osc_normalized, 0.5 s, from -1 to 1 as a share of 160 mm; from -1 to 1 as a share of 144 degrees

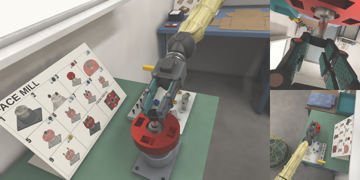R 740 132 217, 20 94 -27, -98 21 0, 30. Base. Camera 658 434 522, 30 -73 -61, -95 -28 -14

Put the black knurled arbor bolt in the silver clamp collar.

[0.011, -0.011, -0.055, 0.000, 0.000, 0.000, 1.00, 0.000, 0.000, 0.000]
